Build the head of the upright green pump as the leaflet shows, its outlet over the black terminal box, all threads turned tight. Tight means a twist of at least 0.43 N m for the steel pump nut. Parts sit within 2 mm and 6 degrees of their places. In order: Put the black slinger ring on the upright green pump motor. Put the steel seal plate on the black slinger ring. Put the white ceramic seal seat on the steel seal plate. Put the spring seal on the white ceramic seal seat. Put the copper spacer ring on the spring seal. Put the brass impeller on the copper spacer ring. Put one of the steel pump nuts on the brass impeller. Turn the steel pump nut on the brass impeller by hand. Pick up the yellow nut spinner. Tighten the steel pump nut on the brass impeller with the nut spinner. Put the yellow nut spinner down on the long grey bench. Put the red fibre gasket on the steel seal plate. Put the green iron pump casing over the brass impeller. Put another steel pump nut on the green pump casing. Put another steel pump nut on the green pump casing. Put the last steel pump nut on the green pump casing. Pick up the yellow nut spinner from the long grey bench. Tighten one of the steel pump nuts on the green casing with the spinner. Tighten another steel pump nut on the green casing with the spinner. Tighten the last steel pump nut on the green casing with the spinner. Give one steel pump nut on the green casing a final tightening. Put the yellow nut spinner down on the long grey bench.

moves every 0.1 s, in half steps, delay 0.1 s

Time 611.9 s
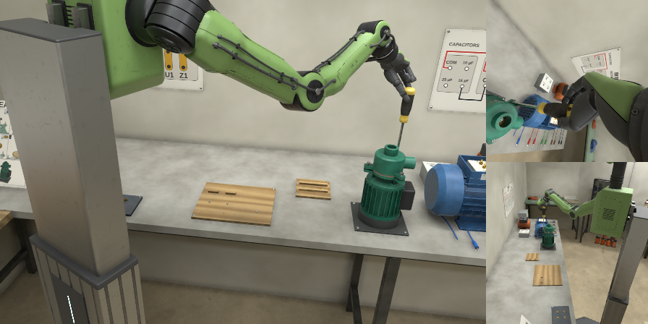C527 R615598539548581466546510588029t515523625i524568626m507568626r490540566e532579488

R508498501516538530500t502520495i499492498m499492497r500500497
R511498500527556536500t502521494i499491497m499491496
R512498496534570539500i499490497m499490496r500500497
R511498494540578535500i499489497m500490497r500500497
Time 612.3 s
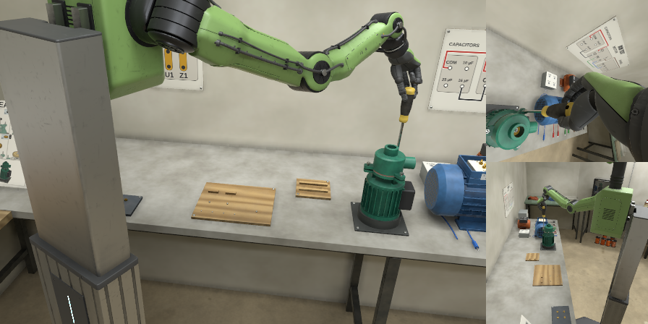C527 R616598540518593469569510571027t515526624i524567625m506567624r490541563e536569492

R509498493541584528500m500491498
R505498493542586520500t502520494r500500497
R503500493543586512500
R501500492544586504500
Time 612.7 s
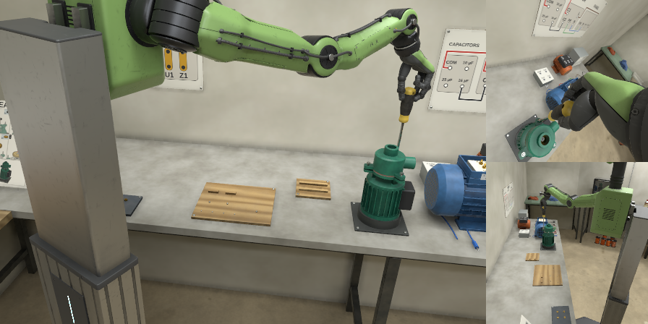C527 R616598539489599497597512523026t515526624i524567625m506567624r490541559e539560493

R497502492548586499500r500501498
R494504493553580490500
R492504493558572482500
R491506495556554477500r500501499
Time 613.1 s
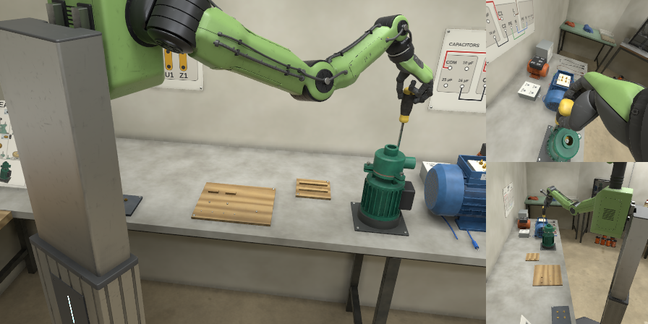C527 R616598538502593536595510469026t514526624i524566625m506567625r490542557e537573486

R493506497547534477500
R495504502529516485500
hold
hold
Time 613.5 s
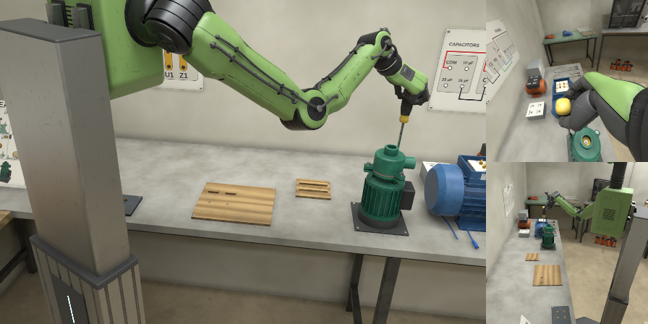C527 R616598537523579557587509452026t513526624i524566625m506567625r490542556e532586475

Rt505520494i498490497r499501499
hold
hold
R499500502499500502500t502510498i499495499m500495499
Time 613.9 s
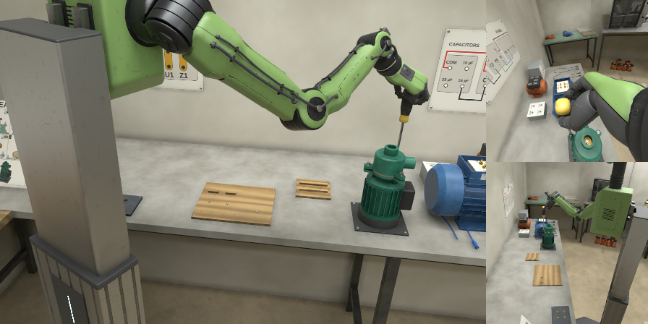C527 R616598538523579557587509452026t514526624i524566625m506567625r489543555e532586475

R500500504494498504500t499500500i501500500m500499500r501499501
R502500507486492510500t500499500i500501500m500502500
R505498508475484516500t500498500i500503500m500503500
R506496511460466521500t500498500m500503500
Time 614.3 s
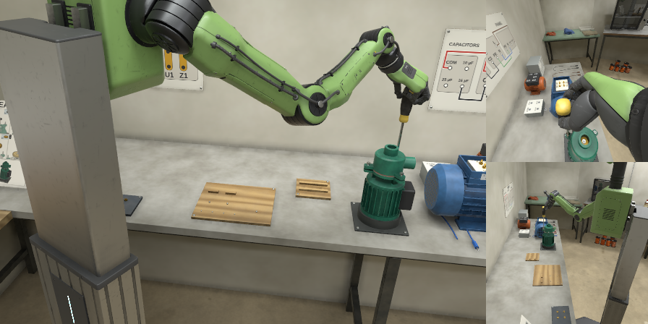C527 R616598538517584552588510454029t514524624i525568625m506568625r490542556e533584477

R508494512449446521500
R506494511445428515500i500502500r500499503
R503496510445414509500t501500500i499501500r500499505
R499498508449406500500i499501500r500499505
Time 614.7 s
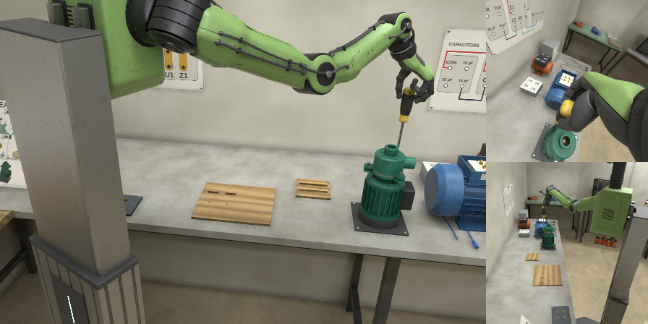C527 R617598539491598519599511491033t513522624i525571625m506571625r490542558e538569488

R496498509452404492500t501500500r500499506
R494500510453404482500m501501500
R492502510452404473500r500499503
R489504506455408461500r500500502
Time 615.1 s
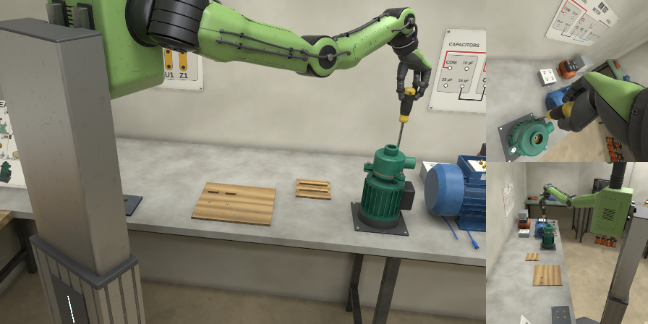C527 R616598539500598479585511552034t514522624i524571625m506571625r490540565e539560494

R486506503458416454500
R487506501466432455500
R489504500478452462500
R494502500489474479500
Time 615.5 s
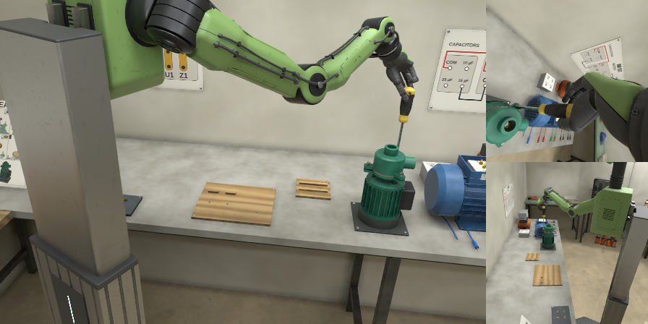C527 R615598540545582466548510587034t514522624i524571625m507572625r490540566e533576490

hold
hold
R500500500500500500500
R500500500
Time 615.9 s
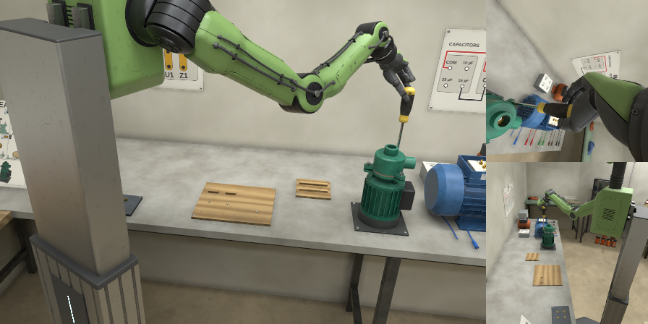C527 R615598540552578467543510590034t514522624i524571625m507572625r490540566e532580487

Rt501502500i500497500m500498500
Rt501505500i500495500m500495500
R500500500501502503500i500495500
R502500501503508508500t500504500i500494500m500495500
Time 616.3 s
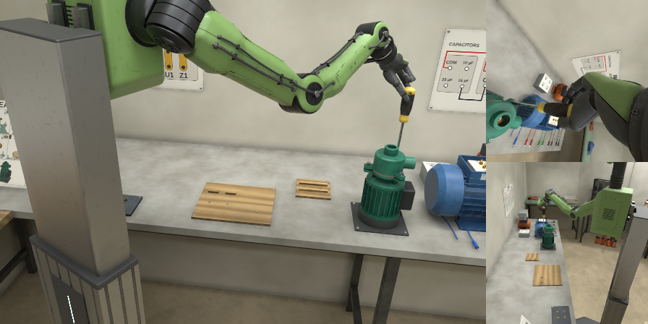C527 R615598540553578467543510590028t515525624i524568626m507569625r490540566e532580487

R502498501505512510500t500502500i500498500m500499500
R504498500510522519500t501510498i499496499m499497499r500500498
R506498500515534527500t501518495i499493497m499494497r500500497
R511496500524552537500t502521494i499491497m499492497
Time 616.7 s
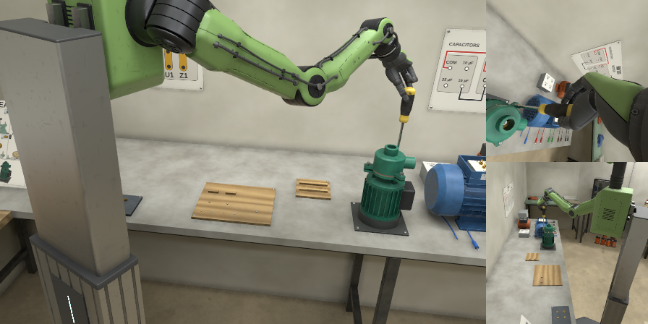C527 R615598540540585466552510585026t515526625i524566626m506567625r490540565e533577489

R511496498534568541500t502521494i499490497m500490497r500500497
R511498494540580537500r500500497
R507500492541584528500t501519494
R505500491542584520500t501520494r500500497
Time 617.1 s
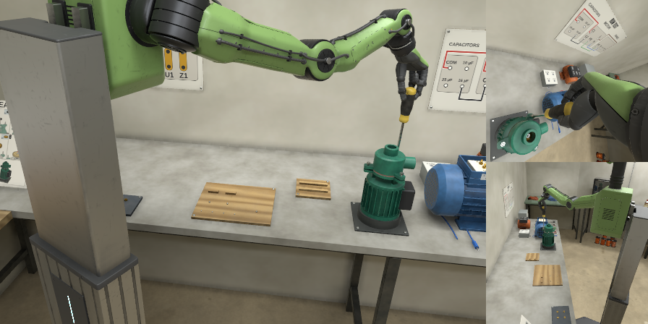C527 R616598539500598479585511552023t516527624i524564625m506566624r490540561e538562494

R503500493542586514500
R501502492544586508500r500501497
R498502493547586501500
R496504494552582492500
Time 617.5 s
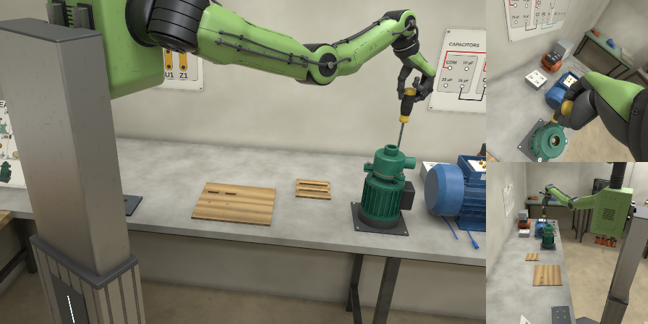C527 R616598538489598514599511497023t516527624i524564625m506566624r490541558e539564491

R492506493558576484500m500491498r499501499
R492506493556558477500
R491506496550538476500
R493506502532518482500t501520494r500501499
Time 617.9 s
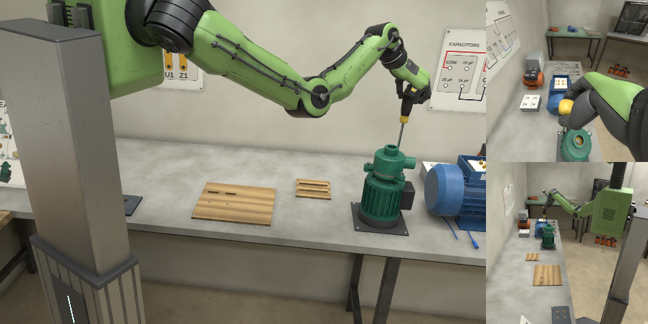C527 R616598537516585550589509455023t515527624i524564625m506567624r489542557e534581480

R498504506516506491500
hold
hold
R500502506497498503500t501517495i499494498m500492498
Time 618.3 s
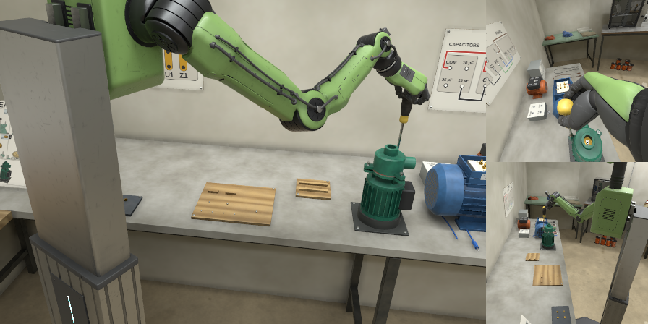C527 R616598537524578558587509451023t515527624i524564625m507567624r490543556e532587474

R500500504492496505500t501507498i500497499m500497499
R502500507483492511500t500499500i500501500m500501500
R505498508475484514500t500498500i500502500m500502500
R508496512461466519500t500497500i500503500m500503500
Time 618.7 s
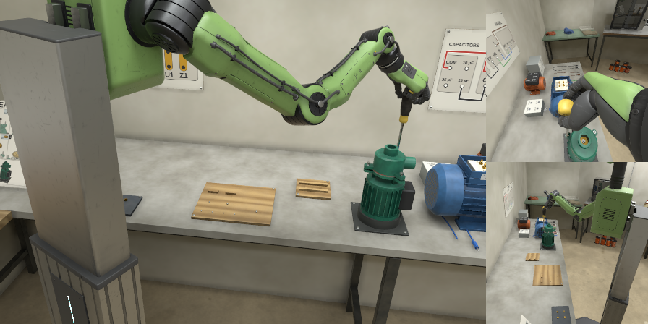C527 R616598538517584552588510454026t515525624i524565625m507568624r490543556e533584477

R508496512449446521500t500497500i500504500m500503500
R506494513444428517500t500497500i500504500r500499501
R503496510445414509500t500499500i500504500r500499505
R501496509449406500500m500500501r500499505
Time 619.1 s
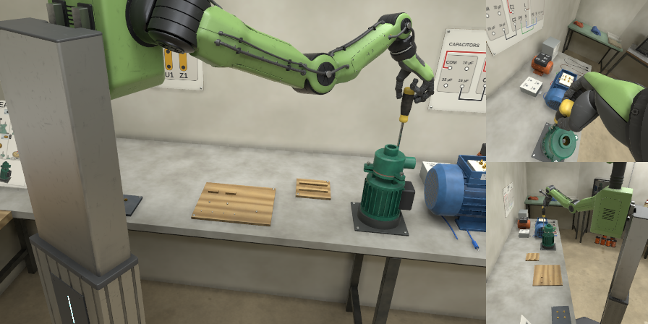C527 R616598539491598519599511490033t515522624i524569625m507571624r490542556e538569488

R496498509452402492500r500499505
R494500510453404482500r500499505
R490502509455406472500r500499504
R489504506455408461500r500499503
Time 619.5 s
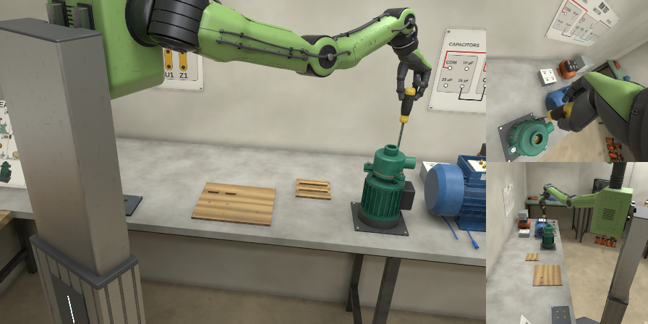C527 R616598539500598479585511552034t515522624i524571625m507571625r490541564e539560494

R486506503458414454500
R487506501466432455500
R489504500478452464500
R494502500489474479500
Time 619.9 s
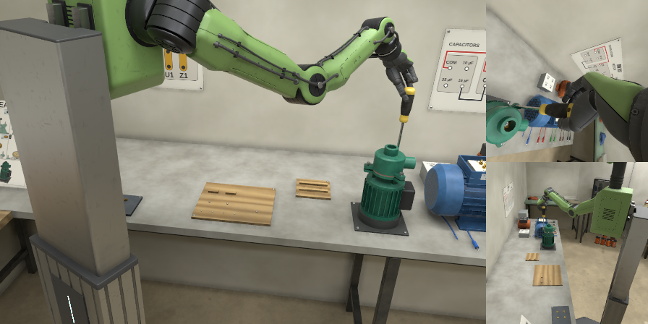C527 R615598540545582466548510587034t515522624i524571625m507571625r490540565e533576489

hold
hold
R502500501500500500500
hold
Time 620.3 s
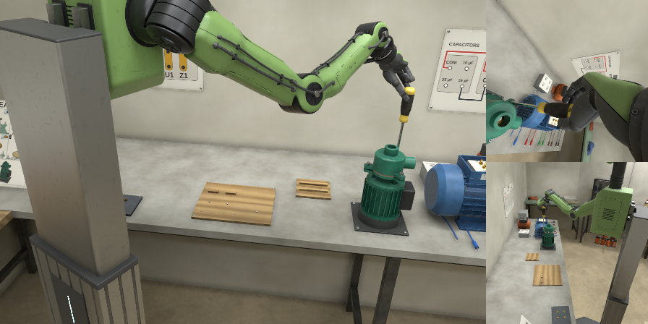C527 R615598540553578467542510590034t515522624i524571625m507571625r490540565e531581487

Rt500504500i500497500m499495500
R498500499501502503500t500505500i500496500
R500500500501504503500t500505500m500494500
R502500501503508508500t501500500i500496501m500500499
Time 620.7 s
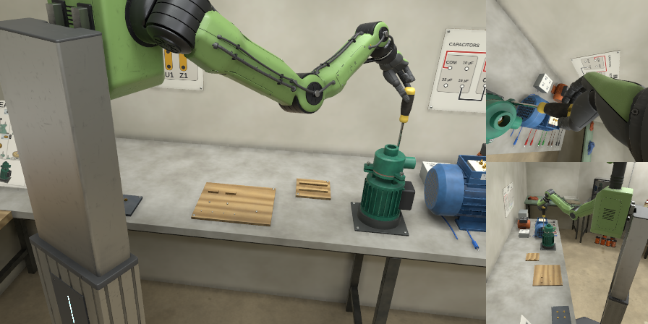C527 R615598540552579467543510590030t515523625i524568625m506568626r490540565e532580487

R502498501506514513500t501506499i499499500m500497499
R504498500511524521500t501514497i499496499m500494498r500500498
R509498499516538530500t502522494i499493497m500490496r500500497
R511498498526556538500t502521494i499491497m500489496
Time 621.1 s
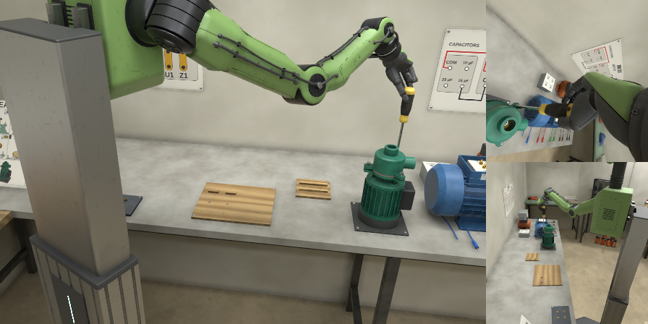C527 R615598540538586465553510584028t515525625i524568625m506568626r490540564e533576489

R511498498534570539500t501521494i499490497r500500497
R510498495540578535500r500500497
R507498492541584528500
R505500491542586520500i499492498r500501497
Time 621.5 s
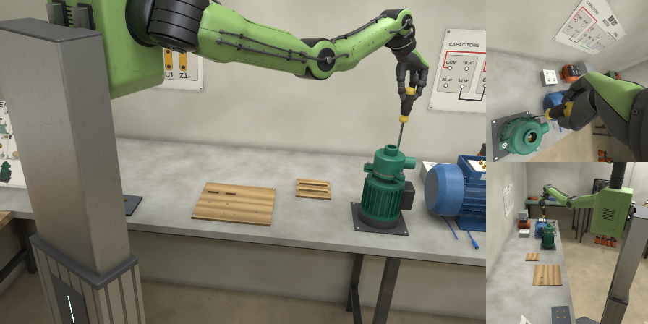C527 R616598539499598480586511550027t515525624i524567625m506567624r490540561e538562494

R503500493543586512500
R501502492545586505500
R497502492548586499500r500501498
R494504493553580490500
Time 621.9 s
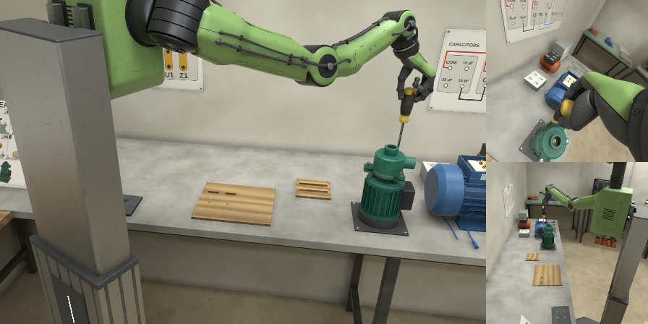C527 R617598538490598516599511494027t514525624i524566625m506567624r490541558e539565490

R492506493558572482500
R491506495556554477500t504521494r500501499
R491506496547534477500
R495504502529516485500
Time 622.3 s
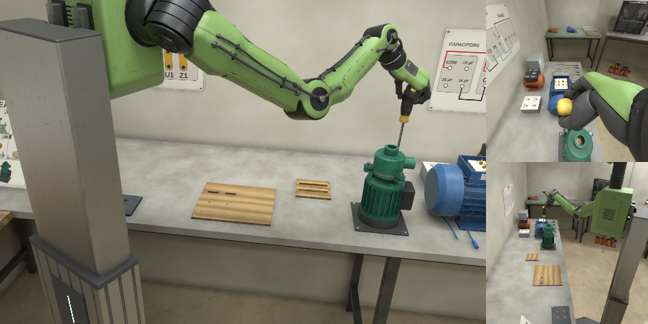C527 R616598537518584551589509455026t514525624i524566625m506567625r490543556e534582479

hold
hold
hold
hold
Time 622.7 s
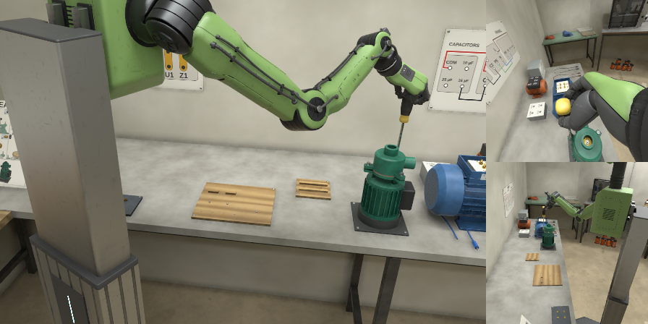C527 R616598538523579557587509452027t514525624i524566625m507567625r490543556e532586475

hold
R499502504
R498502506
hold
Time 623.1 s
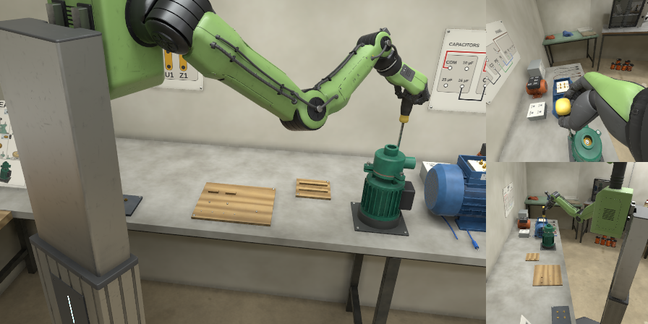C527 R616598537523579557587509452027t514525624i524566625m507567625r490543556e532586475

R500502506
hold
Rt505521494i498492498m499490498
R499502504499500502500t502511498i499496499m499495499
R500502506497498503500t499500500i501500500m500499500
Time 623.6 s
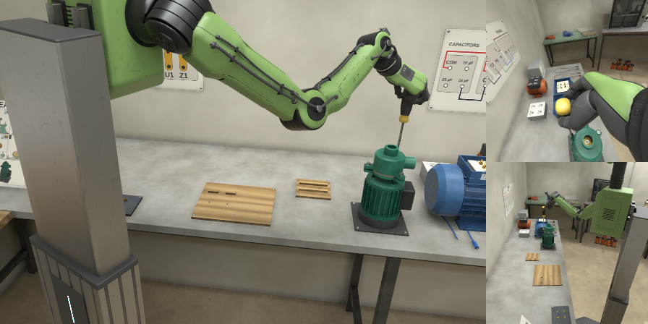C527 R616598538523579557587509452027t514525624i524567625m506567625r490543556e532586475

R502500507491494507500t500498500i500501500m501501500
R503500508480490514500t500498500i500503500m501503500
R505498508468476518500t500498500m500503500
R508494512454458521500i500502500
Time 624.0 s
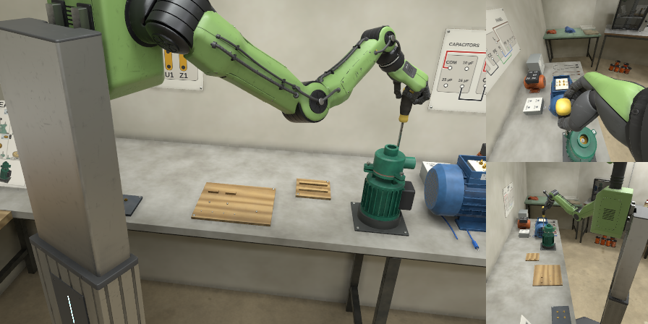C527 R616598538511588547590510458032t514522625i524569625m507570625r490543556e534580481

R506492511446436518500i500502500r500499502
R505494510444420513500t501500500r500499505
R501498509447410503500r500499505
R498498510450404496500i499500500r500499506
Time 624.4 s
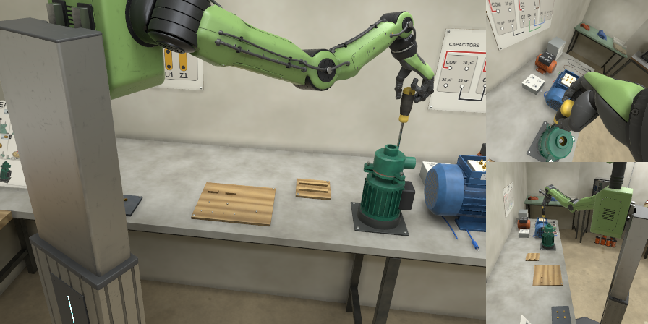C527 R616598539489598514599512498034t514522625i525571625m507571625r490542559e538567489

R496500511452402486500i499500500r500499505
R494500510453404478500
R491504507455408468500r500499502
R487504506456412458500
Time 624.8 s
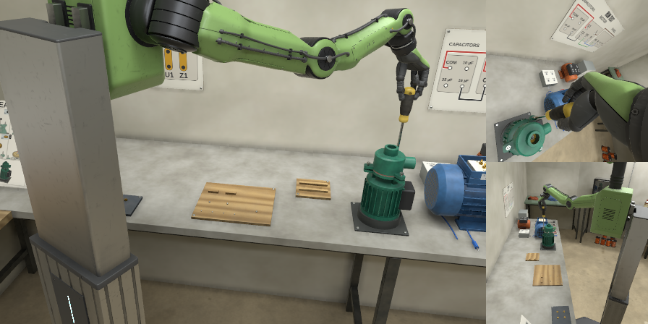C527 R616598540505597475580511559034t514522625i524571625m507571625r490541565e538561494

R486506503462424453500
R487504499471442457500
R492504499482464469500
R496502499492484486500
